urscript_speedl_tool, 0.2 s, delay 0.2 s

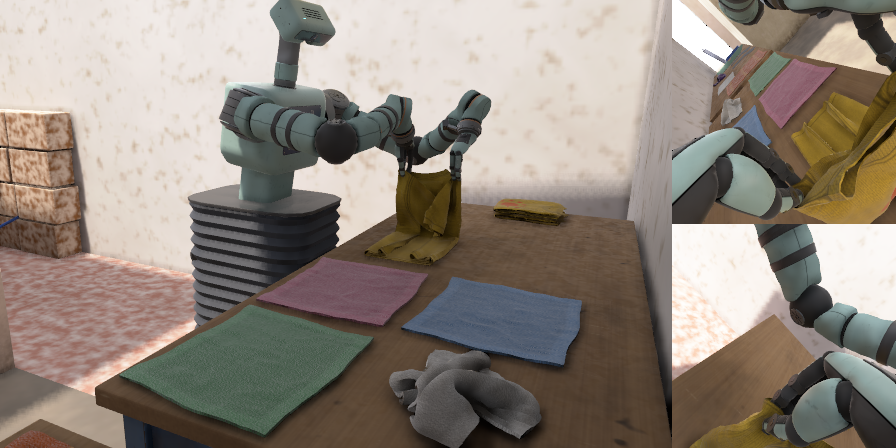R 192 231 1499, 3 100 6, 45 -7 89, 0, tips 12 29 105, 18 41 105, 4 42 106. L 324 231 1431, 1 100 3, 44 -3 90, 0, tips 12 -33 104, 18 -45 105, 4 -47 105. Base. Camera 1214, 0 25 97, 100 -1 0

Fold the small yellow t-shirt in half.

speedl(in_tool([0.000, -0.094, -0.005, -0.15, 0.00, -0.02]), a=5) # right
rq_move(255) # right
set_thumb([0.000, 0.000, 0.000]) # right
set_index([0.000, 0.000, 0.000]) # right
set_middle([0.000, 0.000, 0.000]) # right
speedl(in_tool([0.001, -0.098, -0.004, -0.09, -0.01, 0.00]), a=5) # left
rq_move(255) # left
set_thumb([0.000, 0.000, 0.000]) # left
set_index([0.000, 0.000, 0.000]) # left
set_middle([0.000, 0.000, 0.000]) # left
set_base([0.000, 0.000, 0.00])
